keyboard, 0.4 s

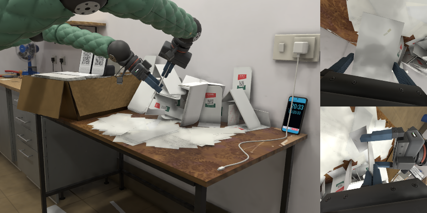R 22 102 1150, -36 78 52, -90 -43 3, 1. L -1 157 1154, 76 65 -3, 4 0 100, 110. Camera 359, 0 20 98, 100 -2 0

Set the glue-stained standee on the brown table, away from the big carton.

R> d50 f4 s38 e1 x1 L> a58 r50 w2
